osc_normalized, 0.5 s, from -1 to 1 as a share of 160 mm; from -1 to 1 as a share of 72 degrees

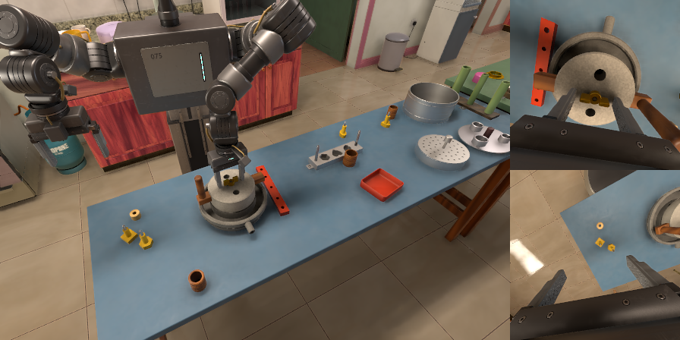R 471 -277 325, 0 0 -100, 0 100 0, 110. L 463 89 130, 0 0 -100, 20 -98 0, 66. Base. Camera 1101 12 762, -71 17 -68, 26 97 -2

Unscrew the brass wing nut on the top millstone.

[0.000, 0.000, 0.000, 0.000, 0.000, 0.000, -1.00, -0.001, 0.003, 0.000, 0.000, 0.000, 0.000, 0.53, 0.000, 0.000, 0.000]
